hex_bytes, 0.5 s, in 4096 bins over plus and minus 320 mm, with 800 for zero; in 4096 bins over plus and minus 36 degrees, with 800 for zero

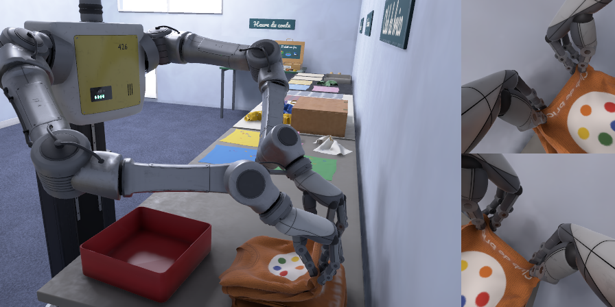R 184 441 601, 20 98 -3, 97 -20 -14, 1, tips 17 40 135, 25 55 136, 9 58 137, -11 52 132. L 225 441 724, 15 98 -12, -73 19 65, 2, tips 17 -39 135, 26 -56 136, 6 -59 136, -11 -52 131. Base. Camera 586, 1 33 94, 100 -3 0

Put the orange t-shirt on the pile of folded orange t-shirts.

7F083D8777C37EC7ECFFF8008008008008008008008008008008008007D77C68798427E6810FFF800800800800800800800800800800800800800800800
